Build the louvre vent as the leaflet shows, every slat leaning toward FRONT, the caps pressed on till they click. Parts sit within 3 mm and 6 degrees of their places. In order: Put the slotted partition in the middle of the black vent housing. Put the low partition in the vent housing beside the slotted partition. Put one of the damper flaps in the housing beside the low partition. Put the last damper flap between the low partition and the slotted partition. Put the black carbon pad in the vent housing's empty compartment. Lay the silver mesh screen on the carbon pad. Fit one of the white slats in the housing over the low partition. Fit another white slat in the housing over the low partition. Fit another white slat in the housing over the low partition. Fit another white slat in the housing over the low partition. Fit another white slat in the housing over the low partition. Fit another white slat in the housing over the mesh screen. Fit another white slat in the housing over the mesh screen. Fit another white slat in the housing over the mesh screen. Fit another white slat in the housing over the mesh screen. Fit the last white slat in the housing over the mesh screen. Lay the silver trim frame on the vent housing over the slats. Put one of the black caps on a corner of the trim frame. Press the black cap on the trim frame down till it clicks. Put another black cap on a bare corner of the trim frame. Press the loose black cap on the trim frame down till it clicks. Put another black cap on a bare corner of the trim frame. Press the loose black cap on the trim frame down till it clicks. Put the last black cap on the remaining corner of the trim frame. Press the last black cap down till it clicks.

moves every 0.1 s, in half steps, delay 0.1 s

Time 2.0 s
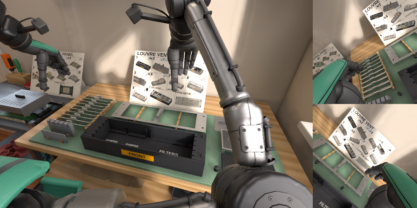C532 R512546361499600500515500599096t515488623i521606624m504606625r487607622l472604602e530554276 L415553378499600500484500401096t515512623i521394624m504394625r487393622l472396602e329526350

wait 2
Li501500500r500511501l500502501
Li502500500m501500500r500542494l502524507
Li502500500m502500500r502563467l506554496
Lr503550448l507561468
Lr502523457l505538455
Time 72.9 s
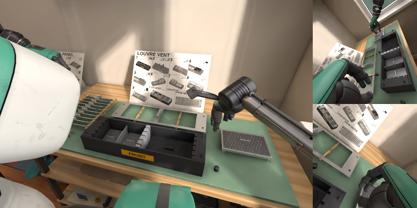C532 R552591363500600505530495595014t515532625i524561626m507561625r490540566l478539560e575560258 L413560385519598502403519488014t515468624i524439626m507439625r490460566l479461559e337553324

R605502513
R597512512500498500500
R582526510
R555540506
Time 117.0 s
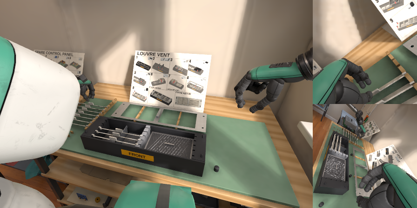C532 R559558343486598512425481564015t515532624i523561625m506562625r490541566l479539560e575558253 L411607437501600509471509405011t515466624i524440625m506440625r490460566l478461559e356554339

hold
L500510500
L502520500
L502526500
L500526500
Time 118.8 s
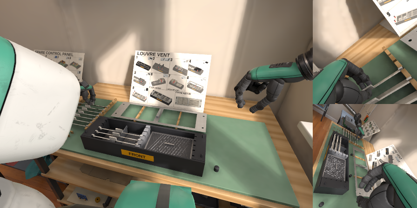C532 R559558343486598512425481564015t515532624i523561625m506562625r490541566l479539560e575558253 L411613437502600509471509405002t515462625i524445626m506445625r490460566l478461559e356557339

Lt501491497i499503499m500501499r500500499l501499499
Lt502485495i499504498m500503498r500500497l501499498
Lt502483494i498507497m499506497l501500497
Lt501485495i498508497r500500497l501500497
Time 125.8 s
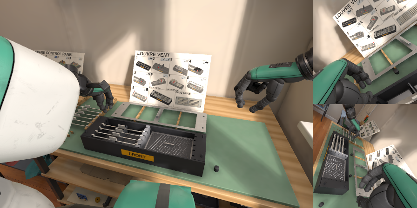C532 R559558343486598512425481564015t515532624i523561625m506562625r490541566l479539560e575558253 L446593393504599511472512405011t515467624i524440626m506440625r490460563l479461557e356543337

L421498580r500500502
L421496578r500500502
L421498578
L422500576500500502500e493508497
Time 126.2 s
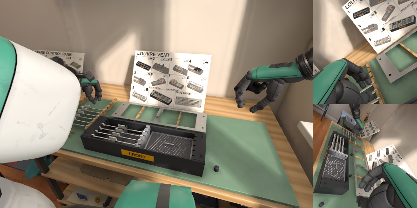C532 R559558343486598512425481564015t515532624i523561625m506562625r490541566l479539560e575559253 L429593411503599510471510405011t515467624i524440626m506440625r490460565l479461559e350547334

L426508574e500506502
L435520566e505512507
L454542547e503518506
L474552526
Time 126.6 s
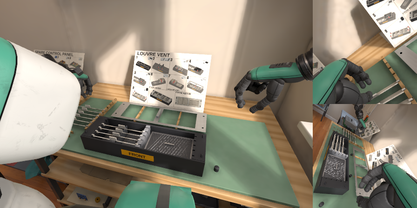C532 R559558343486598512425481564015t515532624i523561625m506562625r490541566l479539560e575559253 L413595426502600509471509405011t515467624i524440626m506440625r490460566l479461559e349549334

L487552510
L496538503
L500522500
hold
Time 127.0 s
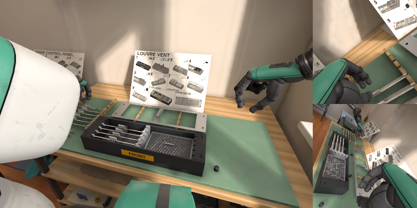C532 R559558343486598512425481564015t515532624i523561625m506562625r490541566l479539560e575558253 L409606430502600509471509405011t515466624i524440626m506440625r490460566l479461559e350553335

hold
hold
L502510500500502500500
L502520500
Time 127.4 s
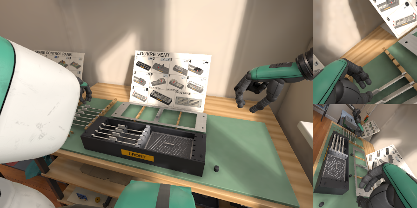C532 R559558343486598512425481564015t515532624i523561625m506562625r490541566l479539560e575558253 L409607430502600510471510405011t515466624i524440626m506440625r490460566l479461559e350553335

L500526500
L500524500
L500520500
L500512500
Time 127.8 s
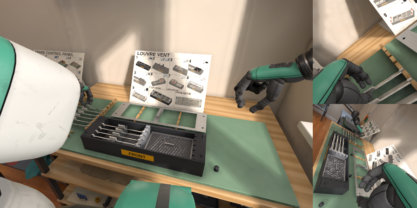C532 R559558343486598512425481564015t515532624i523561625m506562625r490541566l479539560e575558253 L410612430502600509470509405011t515466624i524440626m506440625r490460566l479461559e350555335

hold
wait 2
Lt500495500i499506500m500505500
L500500500
Lt500495500i500506500m500505500
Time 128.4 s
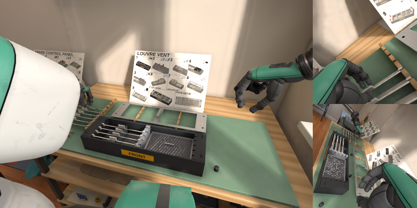C532 R559558343486598512425481564015t515532624i523561625m506562625r490541566l479539560e575558253 L410613430502600509470510405009t515466624i524441626m506441625r490460566l479461559e350556335

Lt500495500i500505500m500505500
Lt501500500i500501500m500505500
L500498500t501495498i499504498m500501499
L500492500t501489496i498506497m500502498r500499498l500500498
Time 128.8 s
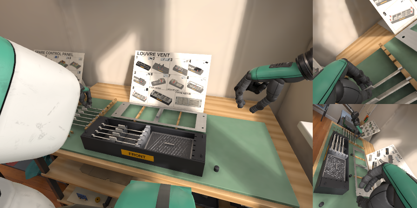C532 R559558343486598512425481564015t515532624i523561625m506562625r490541566l479539560e575558253 L410613430502600509470510405001t515463625i524446627m506446626r490460566l479461559e350556335

L500478498t502482493i499505497m500503497r500500497l501500497
L500462498i499504497m500504497r500500497
L500444498t502482494i499506497m499505498r500500497l501499497
L505430493t502484495i498508497m499506498r500500497e499470494
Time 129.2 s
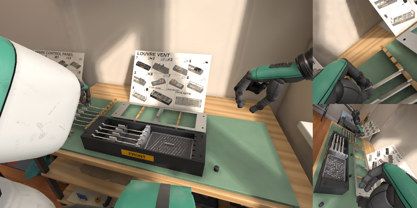C532 R559558343486598512425481564015t515532624i523561625m506562625r490541566l479539560e575558253 L410609430502600509470510405000t515462624i524448626m507447624r490460563l479461557e350555335

L514416486i498509497m499508497r500500497l500500498
L532424471r500500497l500500498
L555450451
L570476437r500499497l500499498
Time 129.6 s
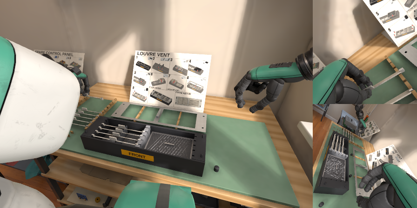C532 R559558343486598512425481564015t515532624i523561625m506562625r490541566l479539560e575558253 L413593427502599510470510405000t515461625i524447626m506446625r490460560l479460554e350549334

L577492432e508484503
L579498432500500500500e515482506
L581502431r500499499l500499499e520482509
L579500430
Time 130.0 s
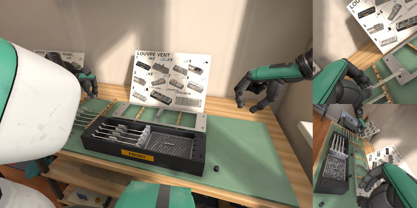C532 R559558343486598512425481564015t515532624i523561625m506562625r490541566l479539560e575559253 L429590413502599510471511405000t515461625i524448626m506446625r490459557l478459552e351545334

L579502430500500500500
L579500432r499499499
L579500432e543480518
L577500432e547478517
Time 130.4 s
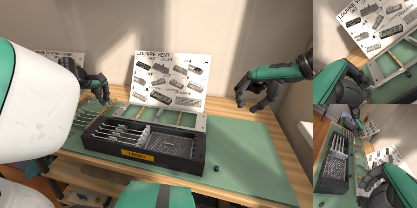C532 R559558343486598512425481564015t515532624i523561625m506562625r490541566l479539560e575559253 L446590398503599511471511405000t515461625i524448626m506446625r490458556l478458551e357542337

L571500435e549482517
L563506444e551488517
L554510454
L537516466
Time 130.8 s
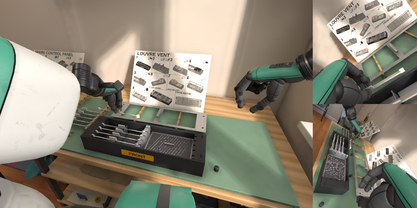C532 R559558343486598512425481564015t515532624i523561625m506562625r490541566l479539560e575558253 L461590384503599511471511405000t515461625i524448626m506446625r490458556l478458551e368538341

L520524483
L507524493
hold
hold
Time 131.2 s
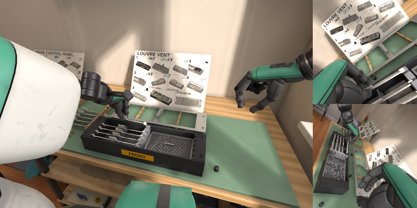C532 R559558343486598512425481564015t515532624i523561625m506562625r490541566l479539560e575559253 L466595380503599511471511405000t515461625i524448626m506446625r490458556l478458551e372539343

hold
L500500502500494500500
L500504502498490502500
L500506502
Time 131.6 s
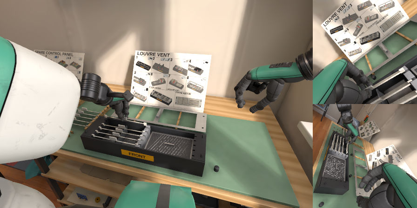C532 R559558343486598512425481564015t515532624i523561625m506562625r490541566l479539560e575559253 L466595380503599511472511405000t515461625i524448626m506446625r490458556l478458551e373539343

L500508502
L498508500
L498506498
hold
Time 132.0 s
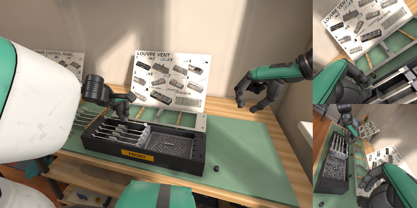C532 R559558343486598512425481564015t515532624i523561625m506562625r490541566l479539560e575559253 L466597380501599510475510404000t515461625i524448626m506446625r490458556l478458551e374540344

L500500500
hold
L500500500
hold
L500504500
L500506500
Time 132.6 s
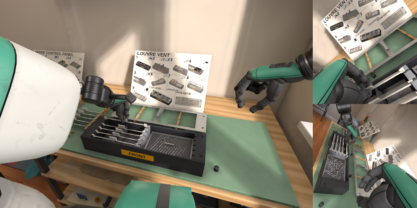C532 R559558343486598512425481564015t515532624i523561625m506562625r490541566l479539560e575559253 L466597380502599510475510404000t515461625i524448626m506446625r490458556l478458551e374540344

L500510500
L500512500
L500514500
L500514500
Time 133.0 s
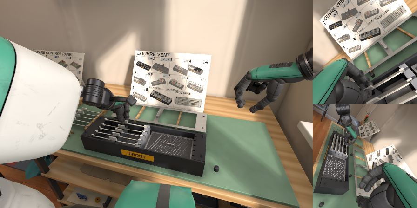C532 R559558343486598512425481564015t515532624i523561625m506562625r490541566l479539560e575559253 L466600380502599510474510404000t515461625i524448626m506447625r490458556l478458551e374541344

L500510500
hold
hold
hold
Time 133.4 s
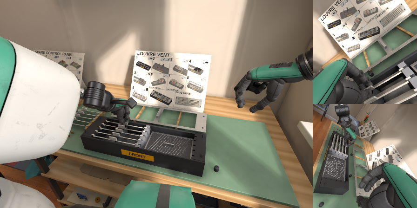C532 R559558343486598512425481564015t515532624i523561625m506562625r490541566l479539560e575559253 L466602380502599510474510404000t515461625i524448626m506447625r490458556l478458551e375542344

Lt501492498i499505498m500504498
Lt499500500i500501500m500501500
Lt500501500i500499500m500499500
Lt500501500i500498500m500498500
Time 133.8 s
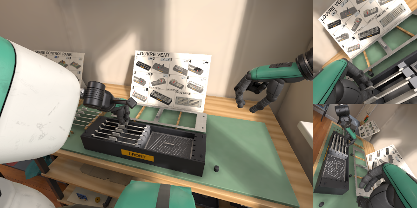C532 R559558343486598512425481564015t515532624i523561625m506562625r490541566l479539560e575559253 L466602380502599510475510404001t514463625i525447626m506446626r490458556l478458551e375542344

Lt500501500i500494501m500497500
Lt500502499i500498499m500497500
Lt501504499i501490499m500496500r500500503l500501501
Lt501503500i500494499r500501504l501502505
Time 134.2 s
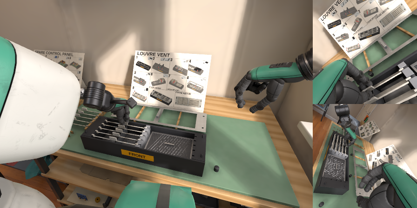C532 R559558343486598512425481564015t515532624i523561625m506562625r490541566l479539560e575559253 L466602380502599510475510404005t514465625i524446626m506443625r490458556l478458551e375542344

L500500498t501502500i500494500r501503504l500501504
Lm500499500r500501505l500501503
L500492498l500500502
L500478498i500501500r500500504e499486496
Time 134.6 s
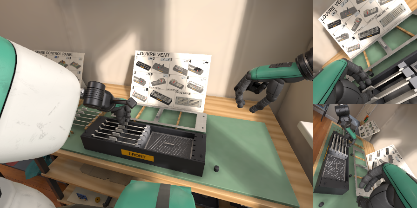C532 R559558343486598512425481564015t515532624i523561625m506562625r490541566l479539560e575559253 L466602380502599510474510404010t515465624i524440626m506441625r490460562l478460556e374542344

L493466505r500500502l501500502e493480491
L478460515r500500502
L456464531t500499500l500500502
L434480546500502500500r500500501
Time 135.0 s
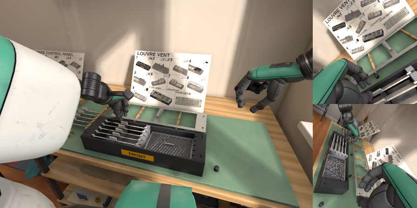C532 R559558343485598512425481564015t515532624i523561625m506562625r490541566l479539560e575558253 L463595382501599510475510404011t515467624i524441626m506440625r490460565l479460558e372539343

L420492558l500500501
L414498563e440516475
L414498563500502498500e446512474
L414498561e448514473
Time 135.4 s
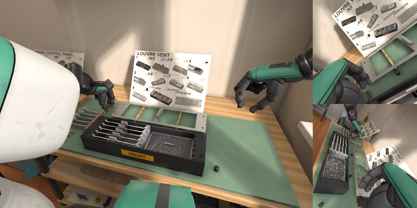C532 R559558343486598512425481564015t515532624i523561625m506562625r490541566l479539560e575558253 L446593395502599510474510404010t515466624i524441626m506440625r490460566l478460559e360542338

L414498561500502500500e456516476
L414500561e463516479
L412498563e469516480
L414498563500502500500e476516485
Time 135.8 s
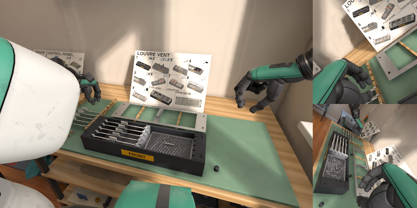C532 R559558343486598512425481564015t515532624i523561625m506562625r490541566l479539560e575558253 L428593408502600509472510404010t515466624i524441626m506440625r490460566l478460559e350545333

L418504561e480514487
L425518554e484514490
L442530543502500500500
L462546528
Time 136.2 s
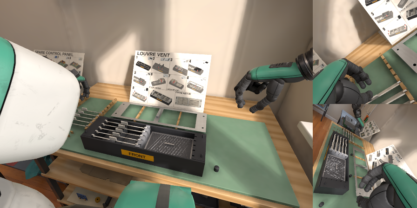C532 R559558343486598512425481564015t515532624i523561625m506562625r490541566l479539560e575559253 L411596421502600509471509405010t515466624i524441626m506440625r490460566l478460559e346548331

L482548515
L493544505
L498528500
L500512498500502500500
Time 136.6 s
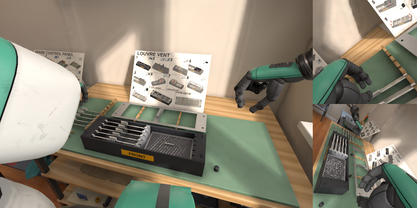C532 R559558343486598512425481564015t515532624i523561625m506562625r490541566l479539560e575559253 L407605424502600509471509405010t515466624i524441626m506440625r490460566l478460559e345552331

hold
hold
L502510500
L502522500
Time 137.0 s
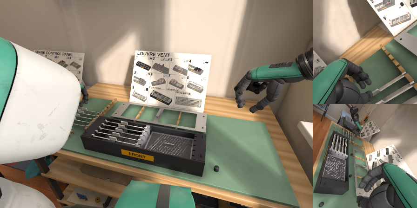C532 R559558343486598512425481564015t515532624i523561625m506562625r490541566l479539560e575559253 L408606424502600509470510405010t515466624i524441626m506440625r490460566l478460559e345553331

L500528500
L500526500
L500520500
L500512500
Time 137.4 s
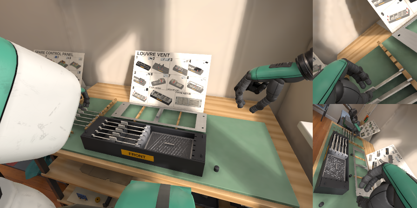C532 R559558343486598512425481564015t515532624i523561625m506562625r490541566l479539560e575559253 L408612424502600509470509405010t515466624i524441626m506440625r490460566l478460559e345554331

L500504500
hold
L500500500
hold
Lt500498500i500504500m500503500
Lt500496500i500506500m500505500
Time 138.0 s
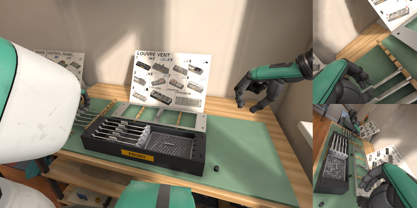C532 R559558343486598512425481564015t515532624i523561625m506562625r490541566l479539560e575559253 L408613424502600509470509405010t515466624i524441626m506440625r490460566l478460559e345555332

Lt499496500i500506500m500505500
Lt499496500i500506500m500505500
Lt500499500i499503499
Lt501495498i499504498m500502499
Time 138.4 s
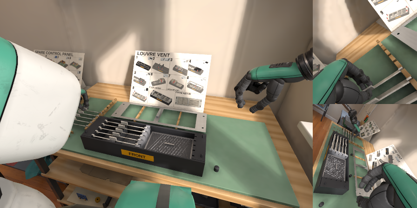C532 R559558343486598512425481564015t515532624i523561625m506562625r490541566l479539560e575559253 L408613424502600509470509405002t515463625i525446627m506446626r490460566l478460559e345555332

L500496500t501489496i498505497m500503497r500500497l501500498
L500484498t502483493i499504497m500505496
L500468498t502484494m500504497r500500497l501499497
L500450498t502484495i498507497m499506498r500500497e499480496
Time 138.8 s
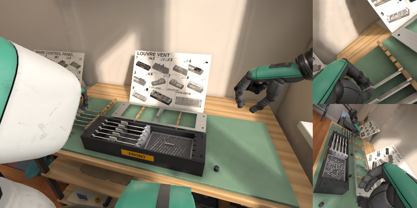C532 R559558343486598512425481564015t515532624i523561625m506562625r490541566l479539560e575559253 L408611424502600509470510405000t515462624i524448626m507447624r490460563l479460557e345555331

L502436498t502486496l501500498e499474494
L513420490i498509497r500500497l500500498e504470497
L527418476e504472497
L550436458r500499497l500500498e506476499
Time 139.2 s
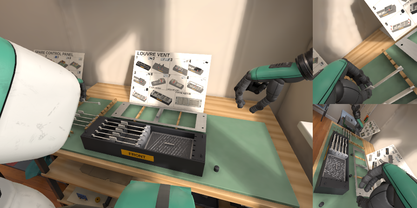C532 R559558343486598512425481564015t515532624i523561625m506562625r490541566l479539560e575559253 L409596422502600510470510405000t515461624i524447626m506447625r490460560l479460554e345550331

L570470441500498500500e508480503
L581488433r500499498l500499498e513482506
L583498433e520484511
L585500433r500499498l500499498e529484518
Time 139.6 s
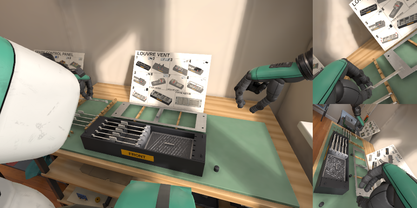C532 R559558343486598512425481564015t515532624i523561625m506562625r490541566l479539560e575558253 L424590410502599510472511405000t515462624i524448626m506447625r490459558l478459552e346545331

L585500433e533482519
L585500431
L583502431
L583502431
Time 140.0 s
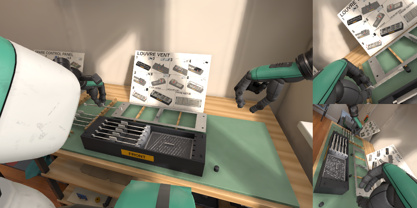C532 R559558343486598512425481564015t515532624i523561625m506562625r490541566l479539560e575558253 L443590395502599510471511405000t515462624i524448626m506447625r490458556l478458551e353542335

L583500433e558478524
L585500433e566474523
L585500431e574476521
L585500431500498500500
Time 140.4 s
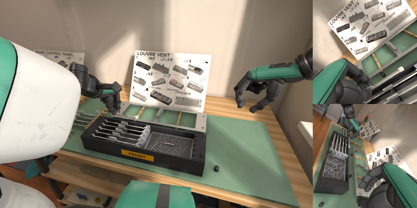C532 R559558343486598512425481564015t515532624i523561625m506562625r490541566l479539560e575559253 L461590381503599510471511405000t515462624i524448626m506447625r490458556l478458551e365538340

L583500431
L583500431
L583500433e592482505
L583500433
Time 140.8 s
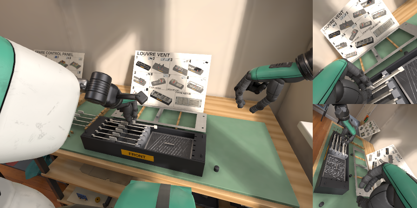C532 R559558343486598512425481564015t515532624i523561625m506562625r490541566l479539560e575558253 L478590366503599510472511404000t515462624i524448626m506447625r490458556l478458551e383534343

L583500431
L579502434
L574502441500500500500
L561508449
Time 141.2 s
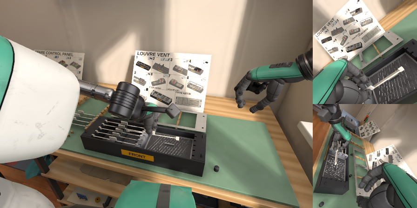C532 R559558343486598512425481564015t515532624i523561625m506562625r490541566l479539560e575558253 L496590352503599510472511404000t515462624i524448626m506447625r490458556l478458551e403532342

L548514458e560522493
L531522475e538530500
L513526490e519532507
L504518497e507526507
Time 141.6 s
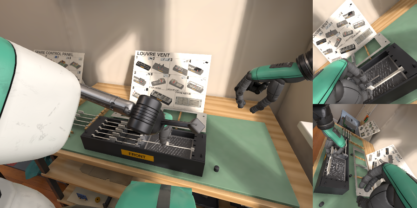C532 R559558343486598512425481564015t515532624i523561625m506562625r490541566l479539560e575559253 L505594344502599510473511404000t515462624i524448626m506447625r490458556l478458551e415536341

hold
hold
hold
L501498504501500506500
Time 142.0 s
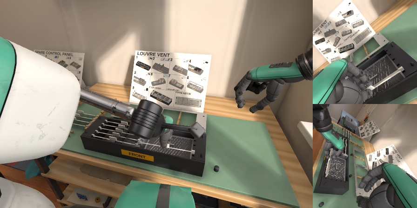C532 R559558343486598512425481564015t515532624i523561625m506562625r490541566l479539560e575559253 L505595344503599510473511404000t515462624i524448626m506447625r490458556l478458551e416539342

L503498506499498510500
L503502504
L500504500
L498508498
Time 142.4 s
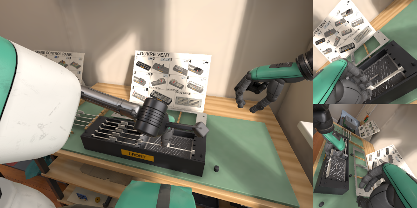C532 R559558343486598512425481564015t515532624i523561625m506562625r490541566l479539560e575559253 L506596345498599510473509404000t515462624i524448626m506447625r490458556l478458551e418539341

L498508500e503514504
Le501512504
hold
hold
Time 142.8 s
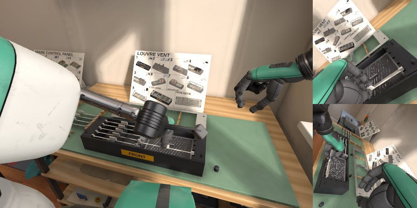C532 R559558343486598512425481564015t515532624i523561625m506562625r490541566l479539560e575559253 L505597345498599510473509404000t515462624i524448626m506447625r490458556l478458551e418541341

hold
L500502500
L500508500
L500512500e501514504
L500512500e501522506
